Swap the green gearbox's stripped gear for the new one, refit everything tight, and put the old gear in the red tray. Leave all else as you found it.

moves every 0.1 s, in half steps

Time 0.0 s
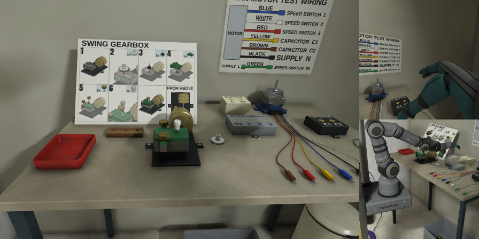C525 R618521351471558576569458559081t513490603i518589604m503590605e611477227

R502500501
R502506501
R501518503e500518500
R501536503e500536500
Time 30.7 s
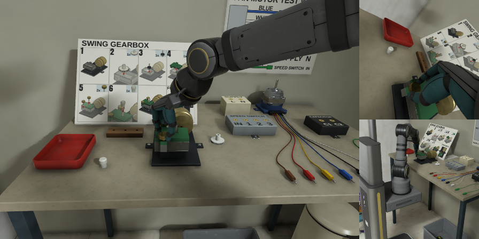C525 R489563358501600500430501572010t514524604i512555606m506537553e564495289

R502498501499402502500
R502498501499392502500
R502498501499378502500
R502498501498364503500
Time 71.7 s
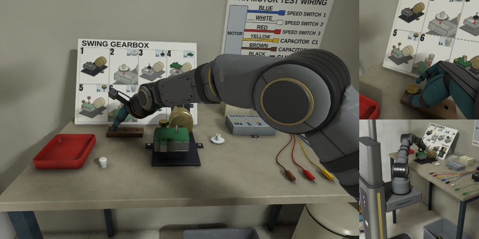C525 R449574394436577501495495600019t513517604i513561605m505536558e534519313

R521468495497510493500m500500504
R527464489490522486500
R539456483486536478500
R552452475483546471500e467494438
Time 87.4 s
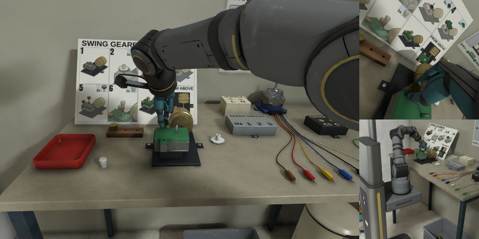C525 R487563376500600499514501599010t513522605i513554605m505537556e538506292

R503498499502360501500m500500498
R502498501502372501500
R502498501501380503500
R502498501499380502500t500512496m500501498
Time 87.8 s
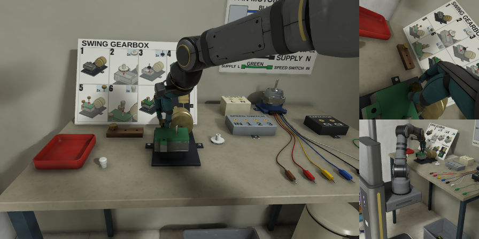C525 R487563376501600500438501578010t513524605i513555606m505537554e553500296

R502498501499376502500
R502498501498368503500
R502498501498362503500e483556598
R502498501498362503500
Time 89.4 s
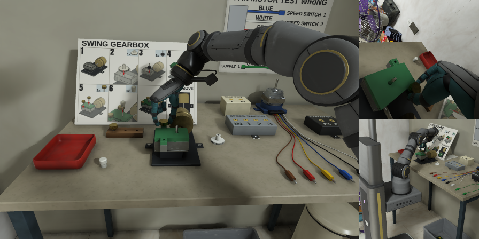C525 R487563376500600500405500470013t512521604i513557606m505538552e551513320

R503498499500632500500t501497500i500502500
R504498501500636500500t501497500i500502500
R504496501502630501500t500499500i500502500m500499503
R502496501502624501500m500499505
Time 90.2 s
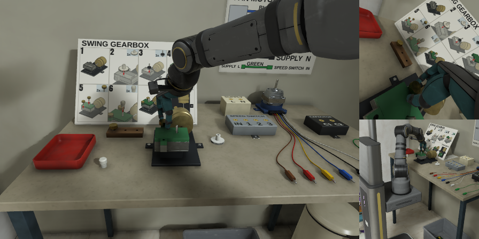C525 R488563376500600498466502594017t513519604i513560606m505537558e548501293

R501496503504636498500
R501496503504638498500m500500502
R500496500502634497500m500500502
R498498499502630497500
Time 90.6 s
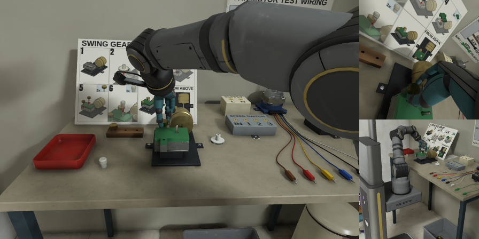C525 R488562376499600500547501588017t513518604i513560606m506536561e531512294

R499500497499606497500
R499504497499564497500
hold
R502502497m500500501
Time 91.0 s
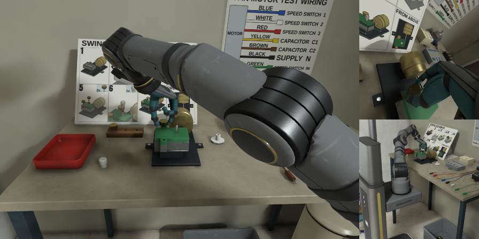C525 R487562376500600500582500557017t513518604i513560606m506536562e523525304

hold
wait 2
R502498501t500505500i500493499
hold
Rt500505500
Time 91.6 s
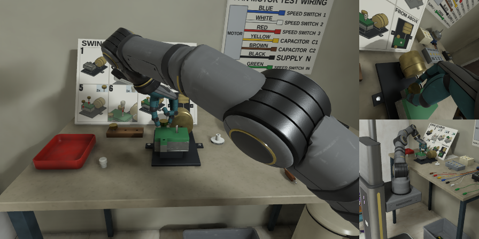C525 R487562376500600500582500557013t513521605i513555605m506536562e523526304

Rt500501500i500499500
Rt500506499i501495499m500500499
Rt501511497i502490497m500500497
Rt501514496i502487496
Rm500500497
R502498501500482500500t501514496i502487496m500500497
R502498501500442500500
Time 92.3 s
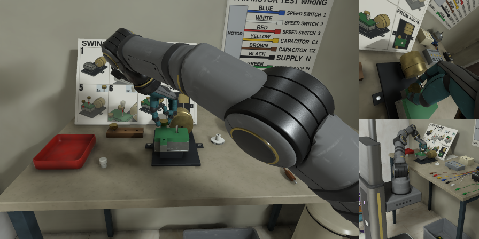C525 R487562376500600500579500562010t513522604i513554605m506536558e523525303

R502498501500404500500m500500497
R502498501500378500500
R502500501500364500500
R503500499499358502500i501488496m500500498
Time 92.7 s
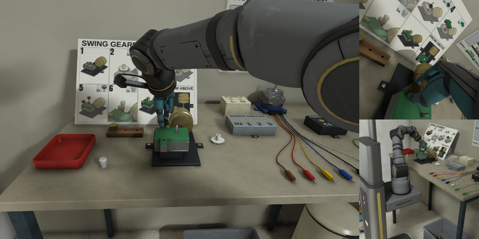C525 R487562376501600499516500599010t513522604i514554605m506536556e535508292

R501500498499356502500
R501498498501366503500
R503498499503376502500m500501498
R502498501501380503500
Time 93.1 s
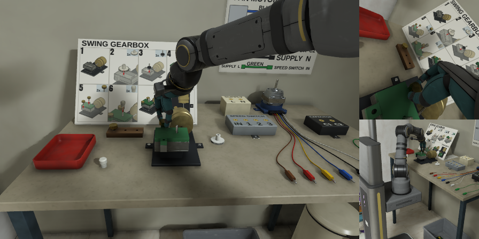C525 R487562376501600500439500579010t514524604i512555605m506537554e552500295

R503498502499378502500
R502498501499374502500t500511497i502485496
R502498501498366503500
R502498501498360503500e478564602
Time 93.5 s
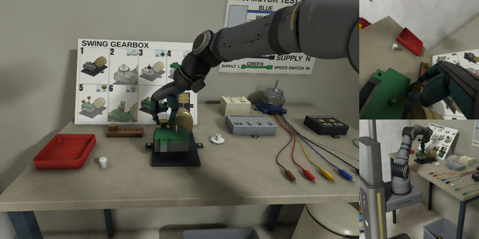C525 R487562376502600501401502513010t513523604i512555605m506537553e555503307

R502498501497364505500
R502498501498374503500
R504498501496410502500
R506498502497452501500
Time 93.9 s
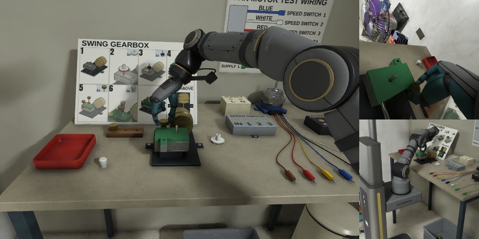C525 R487562376500600501415500447011t514522604i513554605m506537553e549518324

hold
hold
hold
R504498501498516499500t499511497i502488496
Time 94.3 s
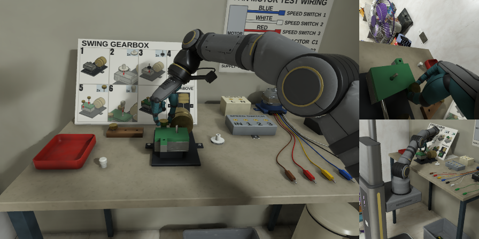C525 R487562376500600501417500445011t514523604i513554605m506537553e548521326

R504498501498538499500t500505499i501495499
R504498501500576500500t500499500i500501500
R503498502500608500500i500501500
R504498501500630500500t501498500i500502500
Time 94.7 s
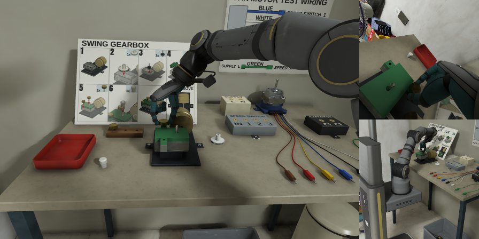C525 R487562376501600500401501490013t513521604i513556606m506537553e552510317

R504498501500636500500t501498500i500502500
R504498501502632501500t501496500i500503500
R503498499502626501500t501498500
R502496501502622501500t500499500
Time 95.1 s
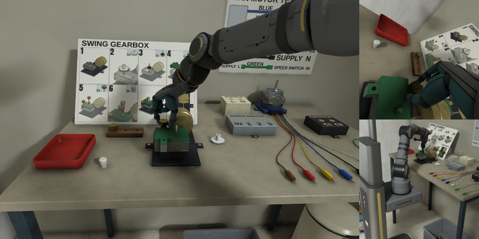C525 R488563376501600499424502565017t514518604i513560606m506537553e555500301

R499496502502618501500i500501500m500500501
R499496502502620501500m500500502e442510454
R501498503503626499500m500499504
R501496503504634498500t499500500m500499506
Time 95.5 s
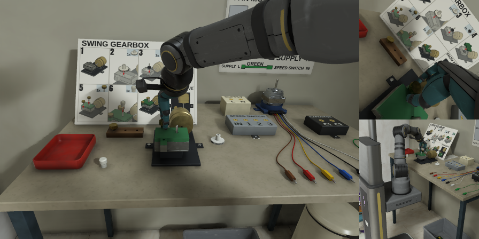C525 R488563376500600498488502599017t514518604i513560606m506537556e546501293

R501494503504640498500m500499506
R501496503504638498500m500500505
R500498500504632498500
R500500500501620498500
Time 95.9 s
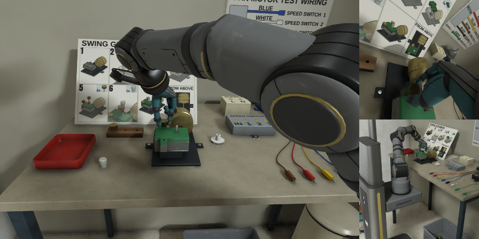C525 R488562376499600500565500576018t513518604i513560606m506536561e529514295

R501502498499582497500
R502504497m499500501
hold
hold
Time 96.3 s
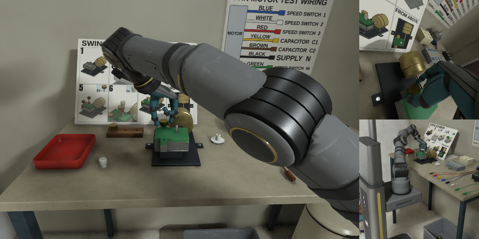C525 R488562376500600500582500557018t513518604i513560606m505536562e523525304

hold
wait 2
Rt500505500i500494500
hold
Ri500493499
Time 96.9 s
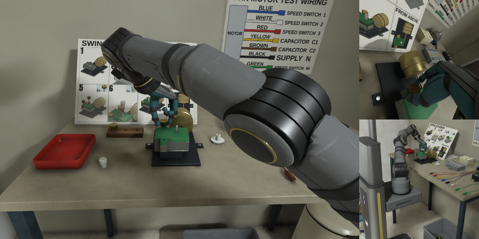C525 R487562376500600500582500557013t513521605i513556606m505536562e523525304

Rt500499500i500493500
Rt500503499i500496499
Rt500509498i501491498m500500499
Rt501515496i502488495m500500497
Rt501515496i502487495
R502498501500478500500t501515496i502486495
R501496503502440501500m500500497
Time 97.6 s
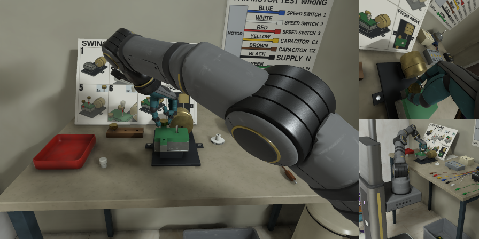C525 R488562376500600500580500559011t512522604i513554605m505536559e523524303

R502496501500402500500t502514497
R503498499500376500500t502515496
R503498499500362500500i502487496m500500497
R501500498499356502500
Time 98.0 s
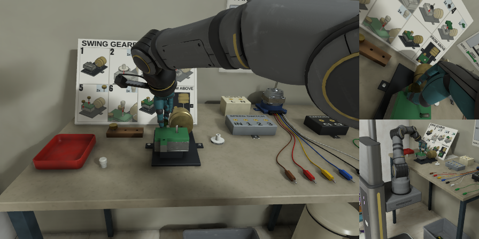C525 R487562376501600499514501599010t514522604i513553605m505537556e536507292

R501498498501358503500
R501498498501366503500t498514497i502486496m500500498
R503498499502376501500
R502498501502380501500
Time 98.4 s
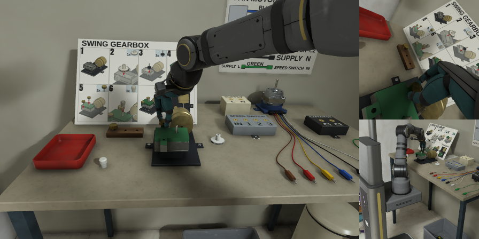C525 R487562376501600500437501578009t514524604i512555606m505537554e552500296

R503498502501378503500t499511497i503484495m500501499
R503498502498372503500
R502498501498364503500e490546591
R502498501498362503500
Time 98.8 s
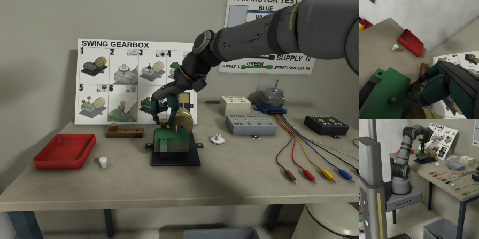C525 R487562376502600501401501511010t513524604i513555606m505537553e555503308

R502498501498366503500
R503498502496376502500
R504498501496414502500
R504500501497456501500t500514496
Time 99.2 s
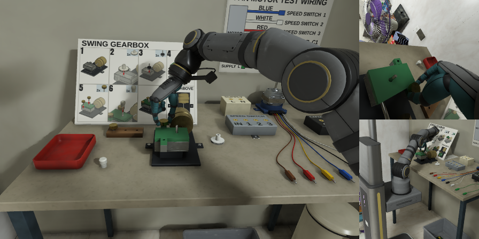C525 R487562376500600500415500447011t513523605i513554606m505538553e549519325

R506498499
Rt499511497i501487496
R504498501t499507498i501491497
Rt499506498i501492498
Rm500500501
Rt500504499i501493498
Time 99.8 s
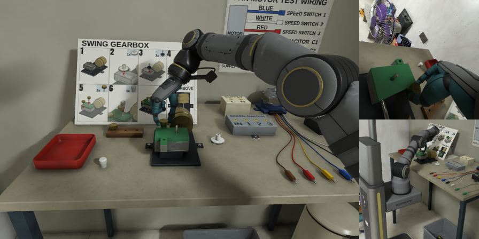C525 R487562376500600500417500445011t513523604i513555606m505538553e548521326

R504498501500514500500t500502500i500497500
R503498502500534500500t500499500i500500499m500500499
R502498501500572500500t500499500i500501500m500500499
R502498501500604500500t500498500i500501500
